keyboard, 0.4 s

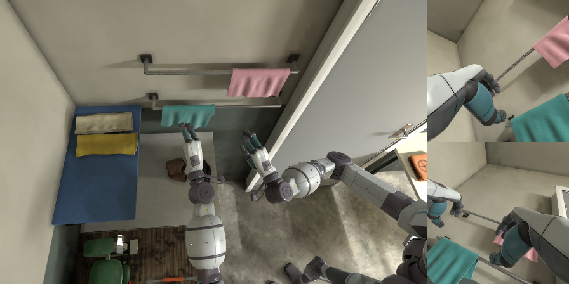R 199 920 516, -50 29 82, -14 -96 25, 50, tips 21 23 153, 29 93 154, 6 93 155. L -37 899 534, -34 32 88, 11 95 -30, 49, tips 21 -23 153, 30 -93 154, 6 -93 154. Base. Camera 2227, 7 87 48, 100 -8 0

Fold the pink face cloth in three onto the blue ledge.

R> d47 r5 w25 i10 j6 L> d57 w23 i11 q1 j4
